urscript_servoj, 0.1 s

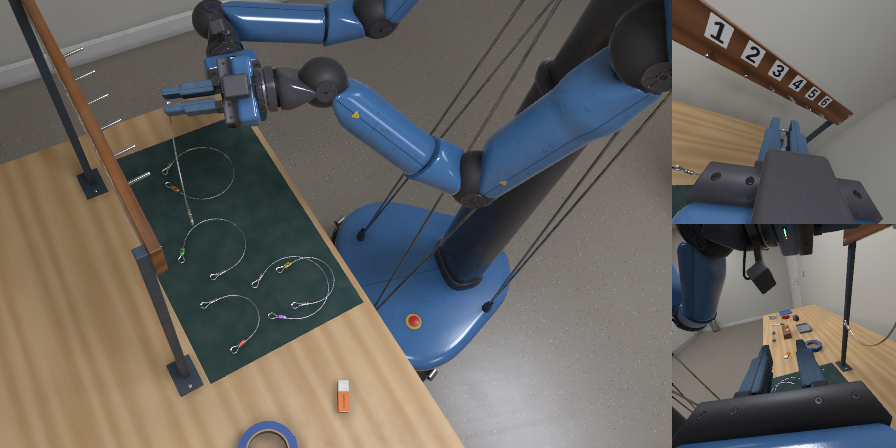R joints 9 19 75 86 -105 92, 522 -70 351, -10 99 -9, 99 10 0, 34. L joints -28 13 111 -30 -45 51, 653 0 494, 99 -12 -12, -6 -89 45, 14. Torso joints 777. Base. Camera 671 603 1192, -24 -44 -87, -95 29 12
servoj([0.1614, 0.3271, 1.3059, 1.4966, -1.8375, 1.6103]) # right
rq_move(162) # right
servoj([-0.4909, 0.2221, 1.9415, -0.5281, -0.7897, 0.8987]) # left
rq_move(217) # left
set_torso([0.777])
set_base([0.000, 0.000, 0.0000])

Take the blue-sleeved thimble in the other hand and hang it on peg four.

servoj([-0.5537, 0.3468, 1.8292, -0.7209, -0.9280, 1.0973]) # left
rq_move(254) # left
set_base([0.000, 0.000, -0.0001])
